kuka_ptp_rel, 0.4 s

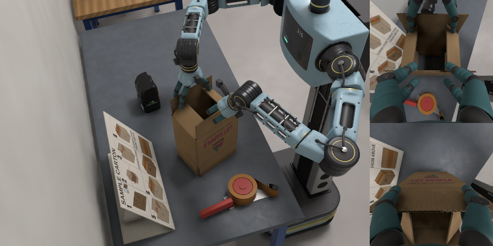R joints 86 22 -85 88 86 -93 -136, 487 -46 1072, 0 0 -100, -93 -37 0, 112, tips 18 -66 131, 19 66 131, -19 66 131, -19 -67 131. L joints 60 61 -58 127 86 -68 82, 429 103 1114, 21 -53 -82, -93 -37 0, 50, tips 19 33 131, 19 -33 131, -19 -33 131, -19 33 131. Torso joints 809. Base. Camera 727 987 2192, -12 -63 -77, -96 28 -7

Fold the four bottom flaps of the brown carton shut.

R: PTP_REL {A1 -2.24, A2 -0.18, A3 -1.05, A4 -0.60, A5 -1.96, A6 2.00, A7 -0.32}
L: PTP_REL {A1 1.08, A2 -4.90, A3 -1.33, A4 -2.36, A5 -2.69, A6 -1.10, A7 2.20}
L: GRIP(49.8)
